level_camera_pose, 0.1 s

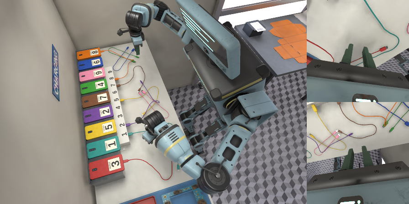R -97 761 834, 0 100 -1, -28 1 96, 23. L 0 901 332, -1 100 -2, 69 2 73, 27. Base. Camera 1857, 0 85 53, 100 0 0
R476690459500600499472501596023 L500725333499600498569502573027 B500500500

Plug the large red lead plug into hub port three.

L510728341499600498588501548028
